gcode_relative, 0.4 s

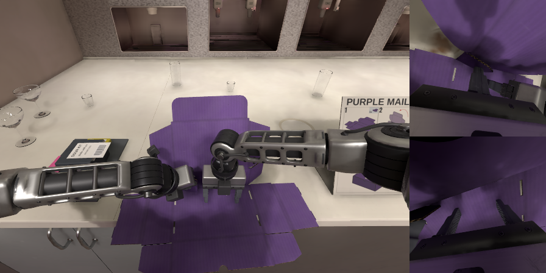R 455 -57 15, 0 0 -100, -4 -100 0, 81. L 475 47 50, 50 -30 -82, 6 -92 38, 0. Base. Head -1 38. Camera 123 -2 510, 79 -1 -62, -2 -100 0

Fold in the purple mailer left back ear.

T1 G91 G1 X0.0 Y0.0 Z0.0 A0.0 B0.0 C0.0 S80.1
T2 G91 G1 X-35.1 Y46.8 Z0.2 A-6.6 B6.2 C1.6 S0.1
